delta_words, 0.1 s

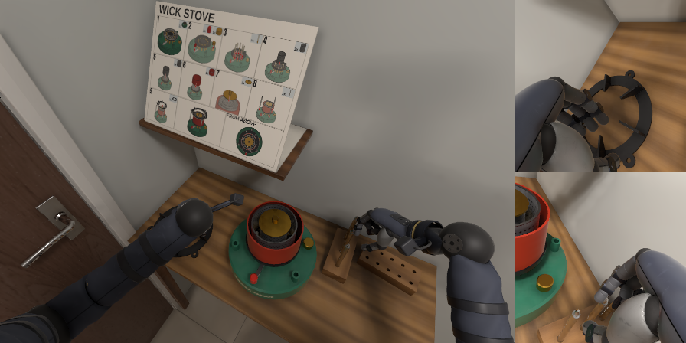R 262 561 306, -28 96 3, -23 -10 97, 12, tips 15 27 124, 15 66 125, 7 44 74, -10 40 66, -21 39 60. L -162 610 374, 0 100 1, 48 1 -88, 34, tips 15 -22 124, 21 -71 126, 4 -71 125, -12 -72 121, -28 -74 110. Base. Camera 771, 0 72 69, 100 0 0

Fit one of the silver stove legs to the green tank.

R left 3 down 5 away 2 tipnear 1 cw 8 tipleft 3 close 1t500500500i500500500m500500500r500500500l500500500 L left 36 down 24 away 19 ccw 9t500500500i500500500m499501500r500500500l500500500 B500500500
